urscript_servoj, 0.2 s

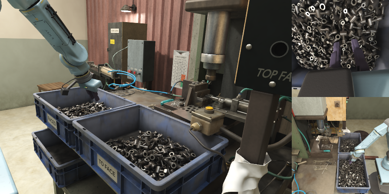R joints 3 16 18 123 -25 22 15, 518 96 138, 40 7 -91, 17 -99 0, 22. Torso joints 403. Base. Camera 126 -665 396, 65 70 -29, 74 -67 4
servoj([0.0460, 0.2827, 0.3065, 2.1419, -0.4308, 0.3783, 0.2616])
rq_move(176)
set_torso([0.403])
set_base([0.000, 0.000, 0.0000])

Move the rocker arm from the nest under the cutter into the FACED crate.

servoj([0.1260, 0.1961, 0.3907, 2.0826, -0.3618, 0.5434, 0.1121])
rq_move(48)
